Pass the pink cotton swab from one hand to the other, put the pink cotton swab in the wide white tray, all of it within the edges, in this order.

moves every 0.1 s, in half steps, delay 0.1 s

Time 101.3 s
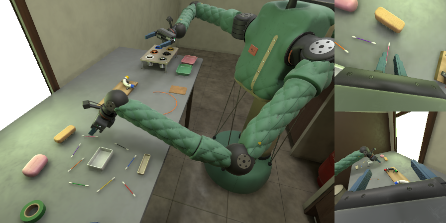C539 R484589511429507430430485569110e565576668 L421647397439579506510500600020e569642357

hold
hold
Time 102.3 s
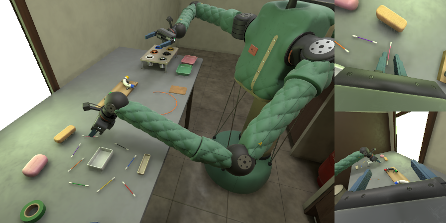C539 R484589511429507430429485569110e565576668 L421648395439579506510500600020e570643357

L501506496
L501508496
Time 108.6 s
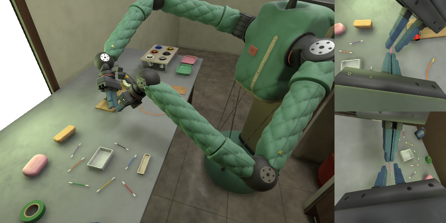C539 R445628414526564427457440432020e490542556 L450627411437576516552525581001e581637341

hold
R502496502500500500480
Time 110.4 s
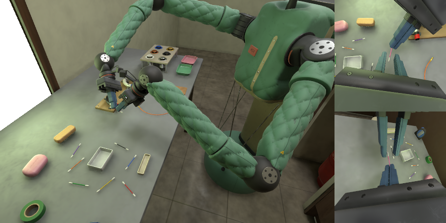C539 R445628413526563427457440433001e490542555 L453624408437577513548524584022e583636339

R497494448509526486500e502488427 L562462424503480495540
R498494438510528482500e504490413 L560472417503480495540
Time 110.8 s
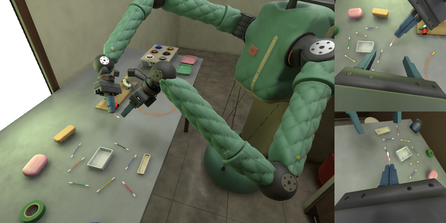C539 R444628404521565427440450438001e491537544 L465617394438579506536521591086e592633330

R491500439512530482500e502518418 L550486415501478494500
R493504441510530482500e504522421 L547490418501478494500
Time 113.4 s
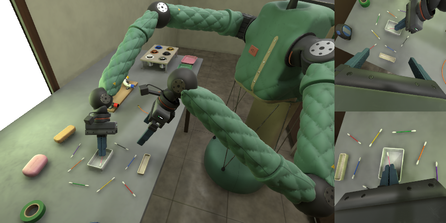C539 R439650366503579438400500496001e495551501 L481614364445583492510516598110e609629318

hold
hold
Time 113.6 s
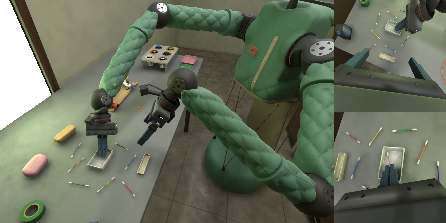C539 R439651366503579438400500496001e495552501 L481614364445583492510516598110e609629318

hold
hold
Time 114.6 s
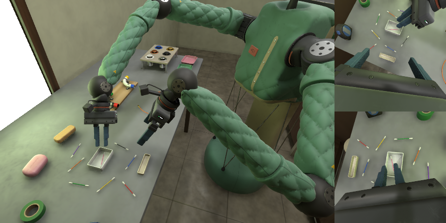C539 R441635369502579438400500496030e496541505 L481614364445583492510515598110e609629318

R521420554500498500540
R519440552500500500540
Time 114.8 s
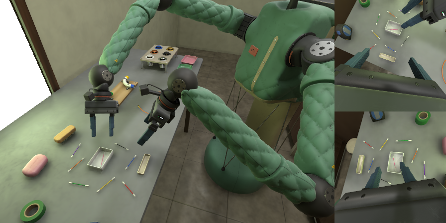C539 R443626374502579438400499496057e497533510 L481614364444583492510515598110e609629318

R516460538502500500540
R509478523502500498520
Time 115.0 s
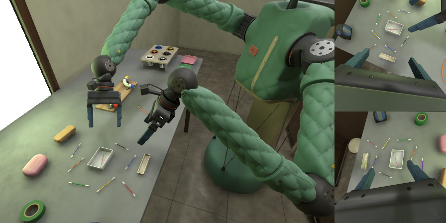C539 R445621379502579438400499496101e498527516 L481614364444583492510516598110e609629318

hold
hold
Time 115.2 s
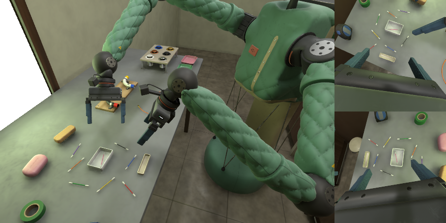C539 R445619380502579439400500496110e499524518 L481614364445583492510516598110e609629318

hold
hold
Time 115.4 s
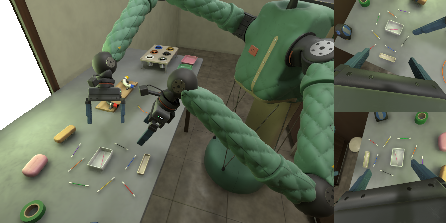C539 R445620380502579439400500496110e499524518 L481614363445583492510515598110e609629318

hold
hold
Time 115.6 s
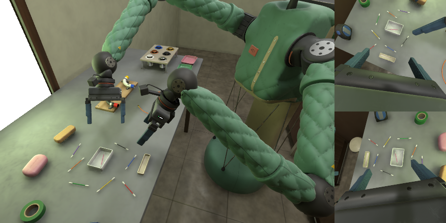C539 R445620380502579439400500496110e499524518 L481614364445583492510516598110e609629318

R501496504
hold
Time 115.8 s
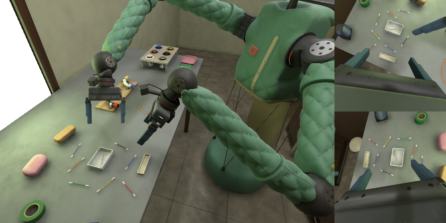C539 R445619380502579439400500496110e499524518 L481614364445583492510516598110e609629318

hold
hold
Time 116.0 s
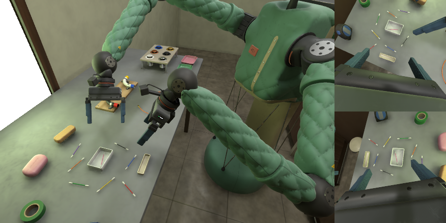C539 R445619380502579439400500496110e499524518 L481614364445583492510515598110e609629318

hold
hold
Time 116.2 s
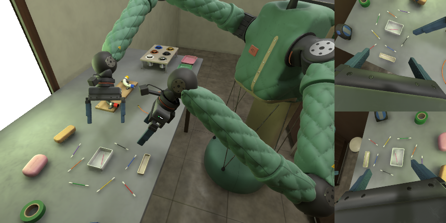C539 R445619380502579439400500496110e499524518 L481614364445583492510515598110e609629318

hold
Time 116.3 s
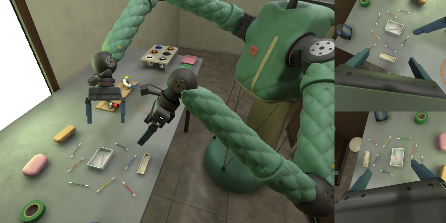C539 R445619380502579439400500496110e499524518 L481614364445583492510515598110e609629318

R502496502
done
